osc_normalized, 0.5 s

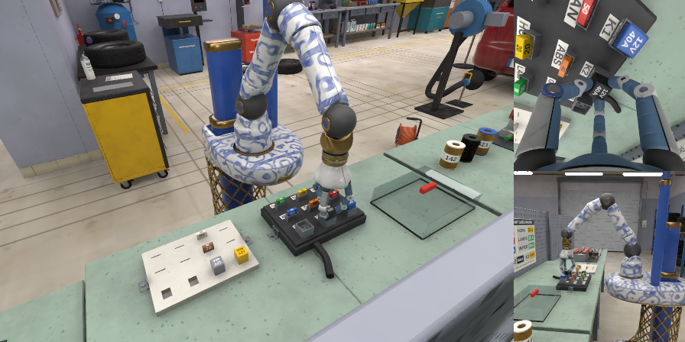R 493 2 940, 2 0 -100, 100 1 2, 29, tips 0 -20 146, 20 12 148, -21 12 148. Base. Camera 916 -417 1450, -74 37 -56, 47 88 -4

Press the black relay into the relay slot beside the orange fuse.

[-0.006, 0.002, -0.098, -0.002, -0.017, 0.001, 0.88, 0.000, 0.160, -0.093, -0.202, -0.126, -0.169, 0.202, -0.124, -0.163, 0.000, 0.000, 0.000]
